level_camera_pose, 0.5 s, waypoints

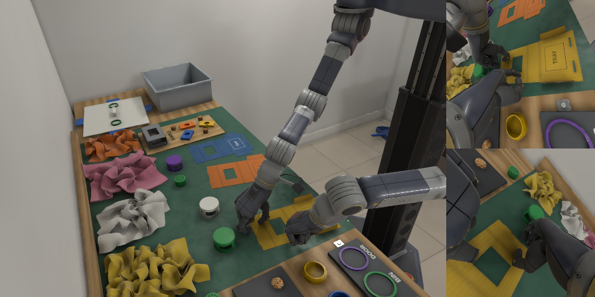R 46 701 626, 6 100 4, -84 7 -54, 12, tips 18 28 107, 17 67 108, 6 44 74, -10 40 66, -21 39 60. L 178 681 540, 14 98 -13, 73 -19 -66, 0, tips 33 -78 95, 29 -112 120, 5 -40 64, -10 -37 59, -22 -38 54. Base. Camera 1523, -4 56 83, 100 6 0
R511675407506600504416507446012t500500500i500500500m500500500r500500500l500500500 L544670385514598487573481434000t500500500i500500500m500500500r500500500l500500500 B500500500

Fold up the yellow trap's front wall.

R513677407506600504416507447013m500500501l501499500 L545675384517597485572477434000i500503501m500499500
